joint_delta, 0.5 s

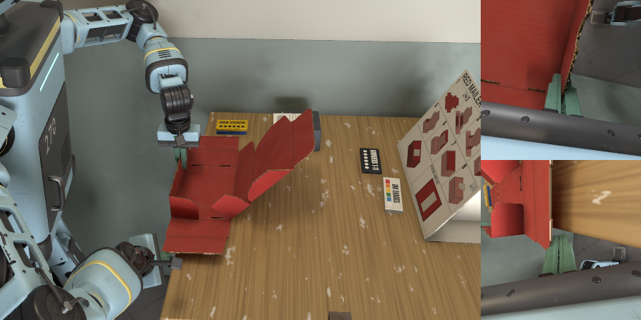R joints 63 58 -110 124 2 -20 114, 296 -112 16, 34 69 -63, 16 -71 -69, 0. L joints 85 51 -109 120 68 -71 -24, 331 229 40, 0 2 -100, -99 15 0, 3. Torso joints 519. Base. Camera 412 -1010 917, 6 82 -58, 100 -8 -1

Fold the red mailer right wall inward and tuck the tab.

R683459396402656695507505 L498501499498499503495497
